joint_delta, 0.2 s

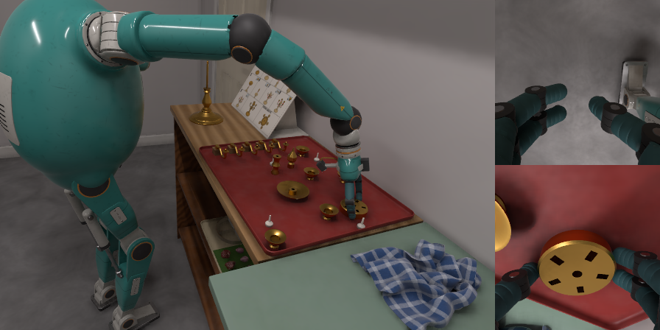R joints 78 92 -120 64 116 -39 -43, 373 -743 846, 14 -27 -95, 91 41 2, 67, tips 0 -44 146, 12 40 147, -12 41 147. L joints 23 44 -97 70 -158 27 -7, 129 330 426, 1 0 -100, 0 -100 0, 20, tips 0 19 146, 12 -18 147, -12 -18 147. Torso joints 486. Base. Camera -337 -1010 1314, 64 60 -48, 71 -70 8

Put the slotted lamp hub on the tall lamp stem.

R500500500500500500500483t500515498i500488498m500486498 L500500500500500500500501t500500500i500500500m500500500 B500500500
